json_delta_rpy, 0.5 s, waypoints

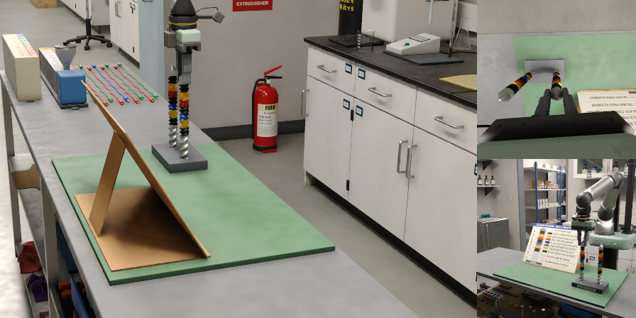R 651 93 243, 0 0 -100, 6 -100 0, 23. Base. Camera 97 -1693 661, 35 88 -32, 93 -36 1

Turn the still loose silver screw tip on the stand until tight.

{"arm": {"position": {"x": -0.3, "y": -0.1, "z": 0.0}, "rotation": {"roll": 0.0, "pitch": 0.1, "yaw": -7.5}, "grip": 0.00}, "base": {"forward": 0.0, "left": -0.1, "turn_left": 0.0}}
